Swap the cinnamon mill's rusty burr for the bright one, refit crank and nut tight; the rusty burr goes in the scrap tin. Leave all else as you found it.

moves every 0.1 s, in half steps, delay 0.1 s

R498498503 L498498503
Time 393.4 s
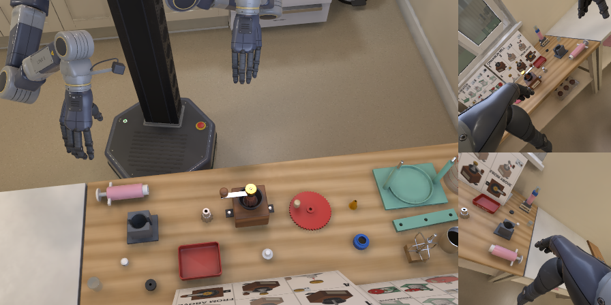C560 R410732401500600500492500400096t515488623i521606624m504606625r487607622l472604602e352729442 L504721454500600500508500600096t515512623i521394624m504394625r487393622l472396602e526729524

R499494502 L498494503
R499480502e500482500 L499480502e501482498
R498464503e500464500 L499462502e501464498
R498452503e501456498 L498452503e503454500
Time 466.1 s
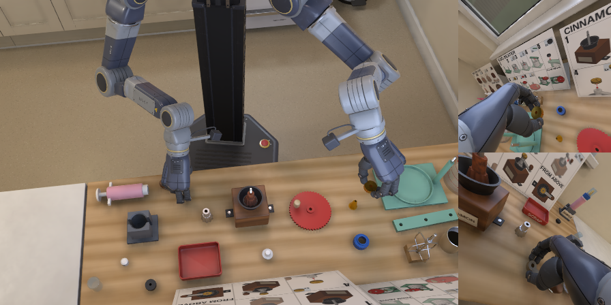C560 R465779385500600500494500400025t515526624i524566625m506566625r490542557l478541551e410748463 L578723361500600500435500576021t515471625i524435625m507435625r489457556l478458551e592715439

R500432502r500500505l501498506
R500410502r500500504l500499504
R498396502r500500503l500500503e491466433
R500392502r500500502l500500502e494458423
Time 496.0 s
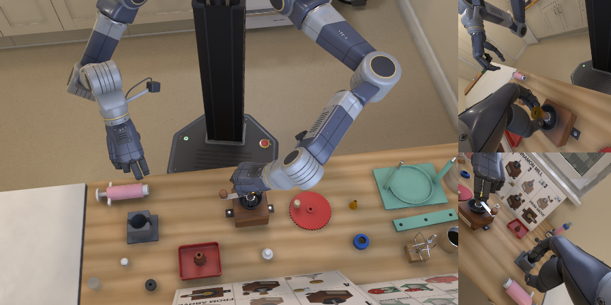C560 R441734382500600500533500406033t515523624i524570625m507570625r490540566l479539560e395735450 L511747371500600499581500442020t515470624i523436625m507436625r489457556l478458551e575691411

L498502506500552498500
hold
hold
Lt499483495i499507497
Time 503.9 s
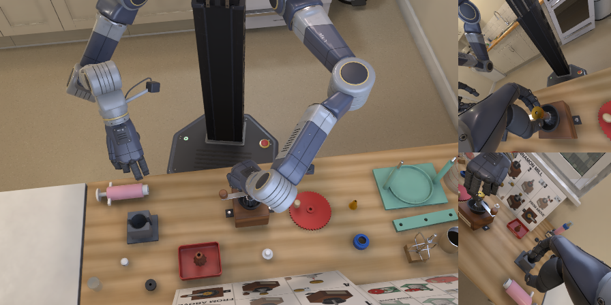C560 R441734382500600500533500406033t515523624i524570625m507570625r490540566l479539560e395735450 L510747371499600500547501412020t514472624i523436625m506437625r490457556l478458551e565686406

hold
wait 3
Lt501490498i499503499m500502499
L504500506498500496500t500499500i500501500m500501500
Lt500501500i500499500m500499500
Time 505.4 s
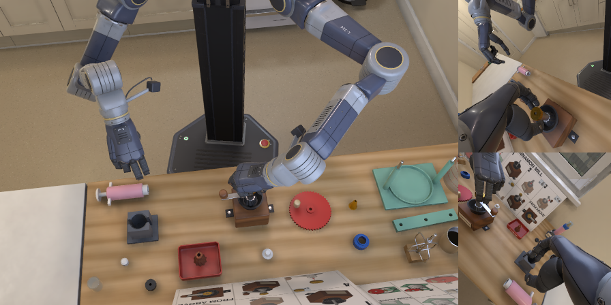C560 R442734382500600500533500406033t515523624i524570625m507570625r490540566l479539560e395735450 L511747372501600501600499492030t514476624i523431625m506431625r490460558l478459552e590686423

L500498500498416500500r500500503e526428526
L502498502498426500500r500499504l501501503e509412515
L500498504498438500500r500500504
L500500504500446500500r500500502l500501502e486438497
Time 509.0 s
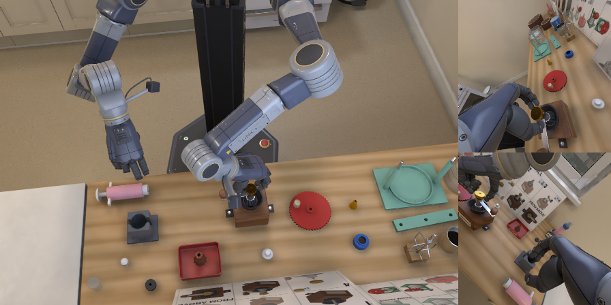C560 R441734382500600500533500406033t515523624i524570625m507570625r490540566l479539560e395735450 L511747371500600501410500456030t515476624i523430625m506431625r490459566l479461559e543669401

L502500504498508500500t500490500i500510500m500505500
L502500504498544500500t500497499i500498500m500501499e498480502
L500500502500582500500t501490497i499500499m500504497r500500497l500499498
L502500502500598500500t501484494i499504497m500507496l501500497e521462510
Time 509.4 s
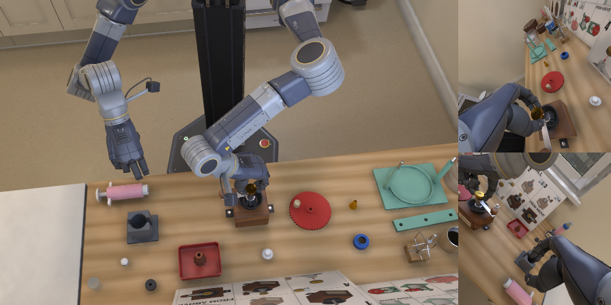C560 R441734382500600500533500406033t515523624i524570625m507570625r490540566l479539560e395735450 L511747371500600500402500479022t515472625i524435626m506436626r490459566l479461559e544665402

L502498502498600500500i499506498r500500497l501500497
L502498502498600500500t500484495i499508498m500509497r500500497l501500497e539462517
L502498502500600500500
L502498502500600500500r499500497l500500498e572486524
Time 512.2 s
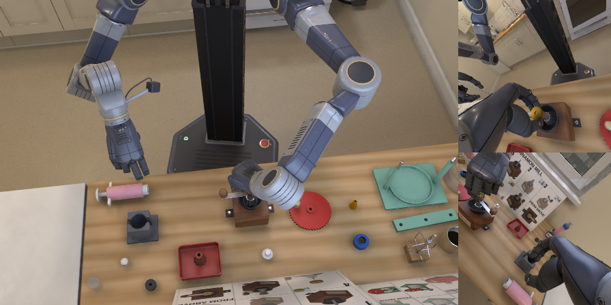C560 R441735382500600500533500406033t515523624i524570625m507570625r490540566l479539560e395736449 L511747371499600500549501413020t515471625i524436625m507437625r490457556l478458551e565686406

hold
hold
hold
Le496514500
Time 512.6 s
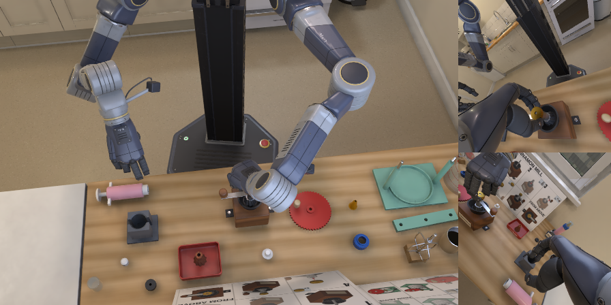C560 R441734382500600500533500406033t515523624i524570625m507570625r490540566l479539560e395736449 L511747371500600500547500412020t515471625i524436625m507437625r490457556l478458551e565686406

Lt501483494i499505498e496526502
Lt501487496i499504499m499506498e496524502
Lt500495499i500501500m500502499
L502500504498500498500t500501500i500499500m500499500
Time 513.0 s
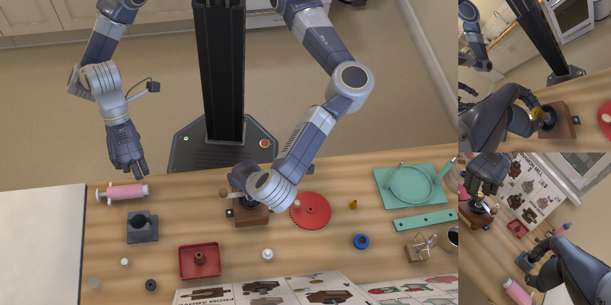C560 R441734382500600500533500406033t515523624i524570625m507570625r490540566l479539560e395735450 L511747371500600500547501412020t515472624i523436625m506437625r490457556l478458551e565691406

Lt500502500i500498500m501498500
L502500502500492500500t500502500i500496500m500496500
L502500500500456500500t500503500i500495500m500495500e535506517
L502500502498418500500t500503500i500497500m500495500r500502504l501502503
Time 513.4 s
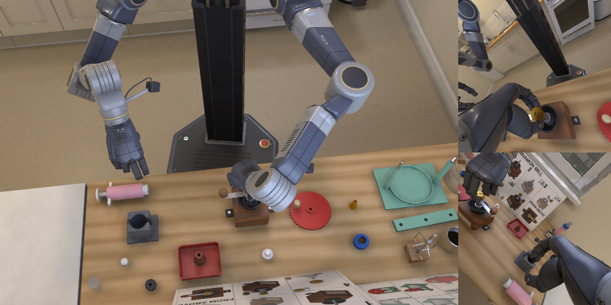C560 R441734382500600500533500406033t515523624i524570625m507570625r490540566l479539560e395735450 L511748372500600500553500415027t515475625i524433625m507434625r490457556l478458551e568691408

L504498502498402500500t500502500i500498500r500501504l500501503
L502498502500398500500r500502507l501502505
L500498502500398500500l500501503e575512562
L500498502498398502500r500500504
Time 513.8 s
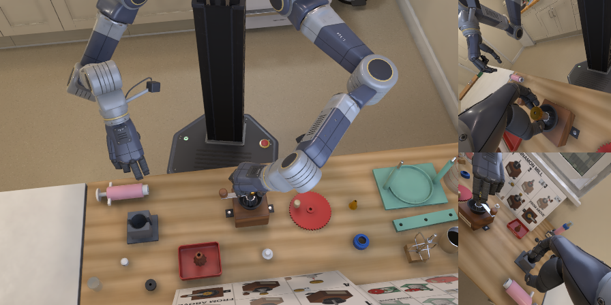C560 R442734382500600500533500406033t515523624i524570625m507570625r490540566l479539560e395735450 L511748372501600500596499473032t515477625i524430625m507430625r490459562l478460555e586695421

L500496502498406502500t500499500r500500502l500500502e554482550
L500496502498414502500r500500502
L500498502498422500500r500500502
L498498502500430502500l500500502
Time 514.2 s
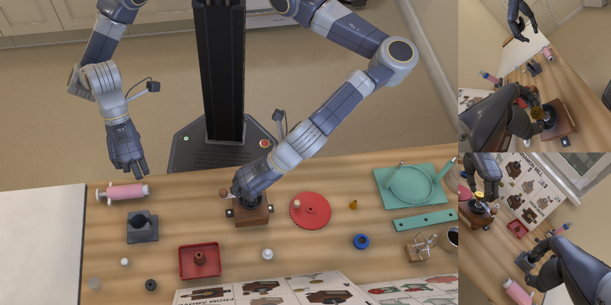C560 R441734382500600500533500406033t515523624i524570625m507570625r490540566l479539560e395735450 L511748371501600500591499541032t515477625i524430625m507430625r490460565l478460558e596689429

L498498502500436502500e502448496
L500500504500436500500
L498500504500434500500
L498498502500430500500
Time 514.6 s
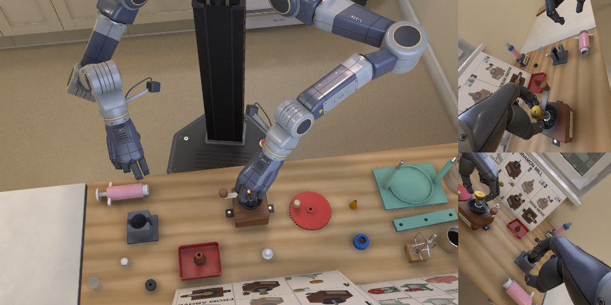C560 R441734382500600500533500406033t515523624i524570625m507570625r490540566l479539560e395735450 L511748372501600500560499580031t515476625i524430625m507430625r490459566l478460559e595682428

L500498500500422500500l501501500
L500498500498410500500e448526450
L498498500498402500500
L498498502500398500500e417526435
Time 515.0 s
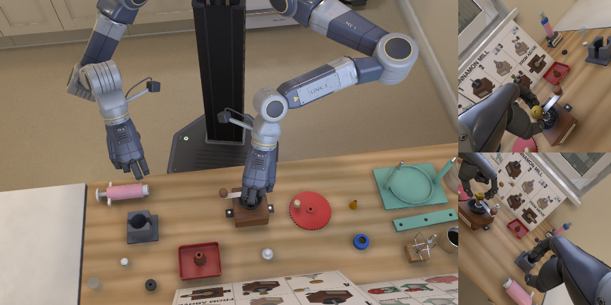C560 R442734382500600500533500406033t515523624i524570625m507570625r490540566l479539560e395735450 L511747371500600500502500600031t515476625i524430625m507430625r490459566l479461559e585688419

L500500502502396498500
L500500502502396498500e406520446
L500502506502398498500e408482451
L502500504502398498500e413448457
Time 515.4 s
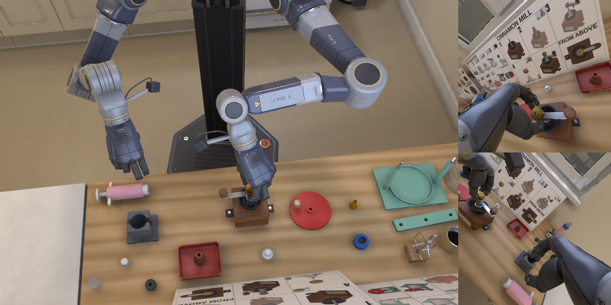C560 R441734382500600500533500406033t515523624i524570625m507570625r490540566l479539560e395735450 L511748371499600500431499572031t515476625i524430625m507430625r490459566l479461559e566690407

L502498504502398498500e414436465
Re500500498 L500498504502398498500e422438476
L500498502500398498500e433444487
L500498502500398500500e437450491
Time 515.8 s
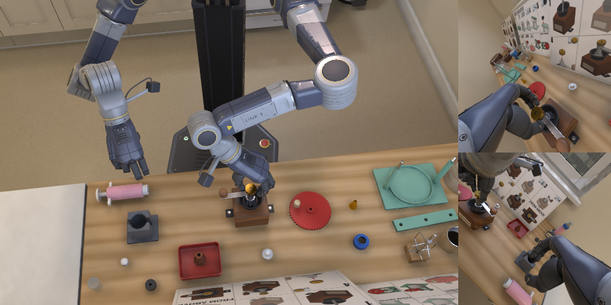C560 R441734382500600500533500406033t515523624i524570625m507570625r490540566l479539560e395735450 L511748372500600500400500503031t515476625i524430625m507430625r490459566l479461559e550677401

L500496502500418502500e456462497
L500496502500460502500
hold
hold
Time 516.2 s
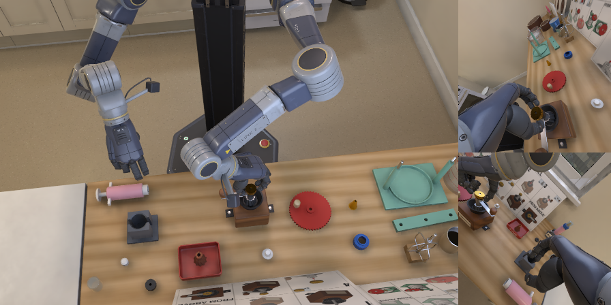C560 R441734382500600500533500406033t515523624i524570625m507570625r490540566l479539560e395735450 L511747371500600500410500457031t515476625i524430625m507430625r490459566l479461559e544672401

L502498502500500500500
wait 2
Lt500492500i500506501m500507500
Lt500488500i500510501m500512500e490490499
Lt500495500i500508500m500508500
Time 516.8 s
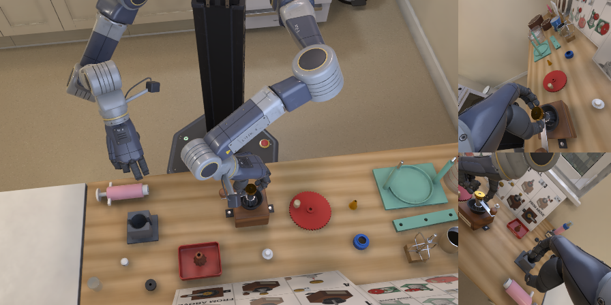C560 R441734382500600500533500406033t515523624i524570625m507570625r490540566l479539560e395735450 L511747372500600500410500456025t515473625i524433626m507433625r490459566l479461559e544671401

L502500502500508500500t501495498i500499499m499499499r500500499e494488502
L502500502500544500500t502488496i499501498m499501497r500500497l500499498e500476504
L502498502500580500500t502482494i499504498m499503497l501500497
L504498502500596500500t500484495i499506498m500505498r500500497l501500497e523464510
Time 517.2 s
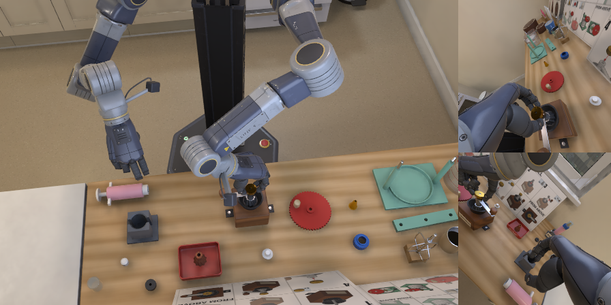C560 R441735382500600500533500406033t515523624i524570625m507570625r490540566l479539560e395735450 L510748371500600500402500479021t516471624i524434625m506435624r490459564l479461558e545666402

L504498502500602500500t500484495i499508498m500507498r500500497l501500498
L504496500500602500500l500500498
L504498500500600500500r500500497l500500498
L504498500498600500500t500484495l500500498e562470525
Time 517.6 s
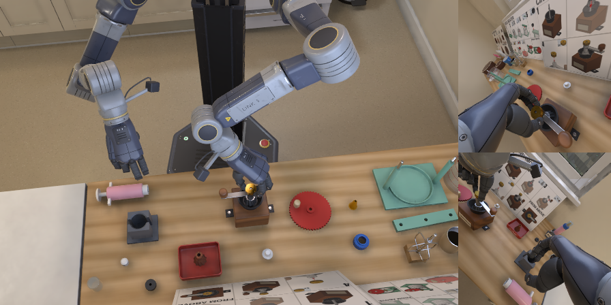C560 R441734382500600500533500406033t515523624i524570625m507570625r490540566l479539560e395735450 L511748372500600501415500553020t516470624i524435625m506436625r491460561l479461555e555658406

L502498500500602500500t499484495r499500497l500499498
L502498500500602500500e587490539
L502498502500600502500e605516546
L502498502500596502500r500499498l500499499e604538550
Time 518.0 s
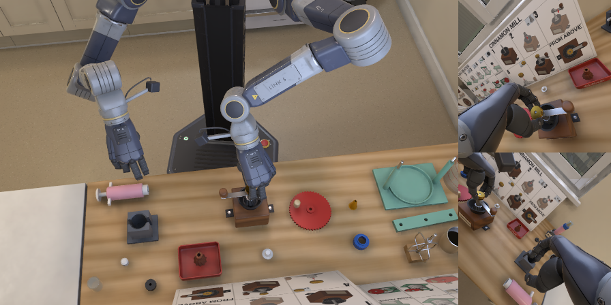C560 R441734382500600500533500406033t515523624i524570625m507570625r490540566l479539560e395735450 L511748372501600501477500597020t515470624i524435625m506436625r490460558l479460553e573656414

L500498502500590502500e592542551
L500498502500580502500e571536546
L500498502500566502500r500498499l500499499e551532536
L500498502500560502500e534522527
